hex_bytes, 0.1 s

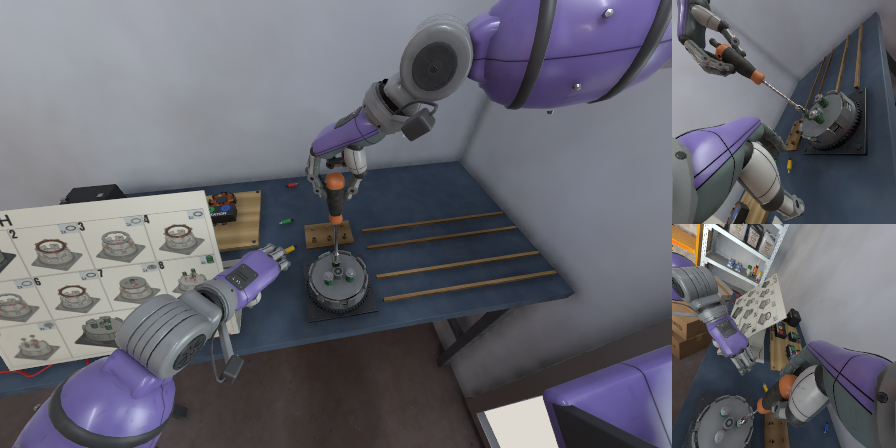R 2 269 322, 1 100 0, -95 1 30, 24, tips 16 29 124, 24 68 125, 6 68 125, -10 41 58. L -135 445 251, -8 91 41, -58 29 -76, 70, tips 15 -4 125, 21 -89 125, 4 -89 125, -12 -90 122. Base. Camera 539, 0 74 68, 100 0 0

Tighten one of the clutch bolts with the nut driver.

8087FB8018027FE9E0E907F37D681B80280C80D7FE81981A800800800800800800800800800454800800800800800800800800800800800800800800800
